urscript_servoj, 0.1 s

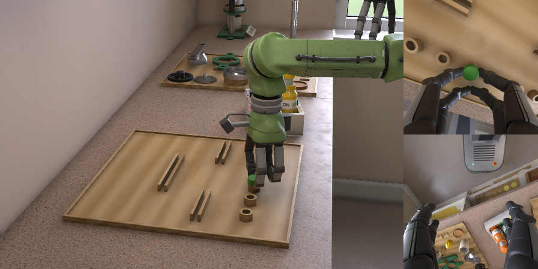R joints -8 -54 89 83 105 165 23, 356 -156 219, 0 0 -100, 0 100 0, 126, tips 18 -74 147, 18 74 147, -18 74 147, -18 -74 147. L joints 32 -32 69 54 144 110 -113, 373 382 34, 0 0 -100, 71 -70 0, 21, tips 19 18 146, 18 -19 146, -18 -5 140, -18 5 140. Torso joints 787. Base. Camera -124 1316 591, 52 -75 -40, -82 -57 0
servoj([-0.1480, -0.9344, 1.5582, 1.4406, 1.8303, 2.8780, 0.4074]) # right
rq_move(0) # right
set_thumb([0.018, -0.074, 0.147]) # right
set_index([0.018, 0.074, 0.147]) # right
set_middle([-0.018, 0.074, 0.147]) # right
set_ring([-0.018, -0.074, 0.147]) # right
servoj([0.5629, -0.5670, 1.2111, 0.9365, 2.5197, 1.9256, -1.9679]) # left
rq_move(212) # left
set_thumb([0.019, 0.018, 0.146]) # left
set_index([0.018, -0.019, 0.146]) # left
set_middle([-0.018, -0.005, 0.140]) # left
set_ring([-0.018, 0.005, 0.140]) # left
set_torso([0.787])
set_base([0.000, 0.000, 0.0000])

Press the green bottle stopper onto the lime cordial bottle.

servoj([-0.1479, -0.9355, 1.5582, 1.4416, 1.8303, 2.8780, 0.4074]) # right
rq_move(244) # left
set_thumb([0.019, -0.024, 0.115]) # left
set_index([0.018, 0.037, 0.096]) # left
set_middle([-0.018, 0.035, 0.104]) # left
set_ring([-0.018, -0.035, 0.104]) # left
set_base([0.000, 0.000, -0.0002])
